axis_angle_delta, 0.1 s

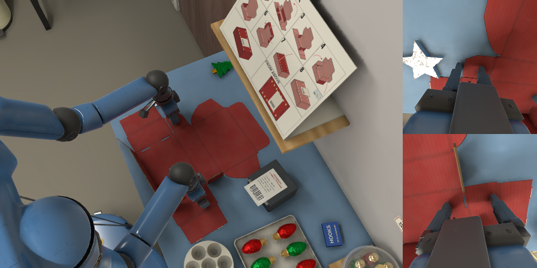R 438 -137 17, 17 -4 -98, -22 -98 0, 94. L 573 129 15, 7 -10 -99, -23 -97 8, 39. Base. Camera 148 -522 1479, 28 32 -90, 71 -70 -3

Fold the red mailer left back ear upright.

right position: -0.1 -0.1 -1.1; rotation: 0.10 0.99 -0.05 0.2
left position: 0.0 -0.8 -0.5; rotation: -0.20 -0.86 -0.46 0.1; gripper: 4.0
base: 0.0 0.0 0.0
